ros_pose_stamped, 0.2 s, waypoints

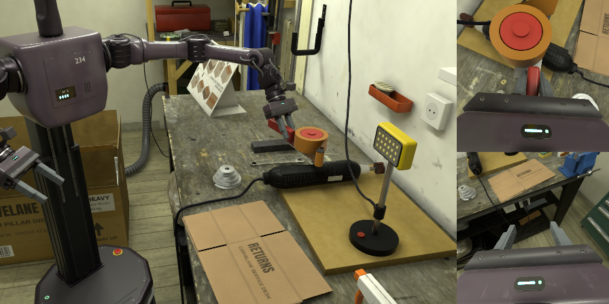R 435 -269 204, 69 42 -59, 52 -85 0, 70. L 678 459 165, 59 -19 -79, -31 -95 -1, 22. Base. Camera 1296 -618 765, -56 68 -48, 77 64 1
right_pose: {position: {x: 0.4352, y: -0.2689, z: 0.2037}, orientation: {x: -0.858, y: -0.240, z: -0.437, w: 0.124}}
right_gripper: {position: 0.0704}
left_pose: {position: {x: 0.6784, y: 0.4595, z: 0.1649}, orientation: {x: 0.933, y: -0.152, z: 0.324, w: 0.050}}
left_gripper: {position: 0.0219}
base: {forward: 0.0000, left: 0.0000, turn_left: 0.000}

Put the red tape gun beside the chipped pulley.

right_pose: {position: {x: 0.4351, y: -0.2699, z: 0.2035}, orientation: {x: -0.858, y: -0.239, z: -0.437, w: 0.125}}
left_pose: {position: {x: 0.6785, y: 0.4585, z: 0.1667}, orientation: {x: 0.931, y: -0.152, z: 0.328, w: 0.048}}
left_gripper: {position: 0.0000}
base: {forward: 0.0041, left: -0.0469, turn_left: 0.072}
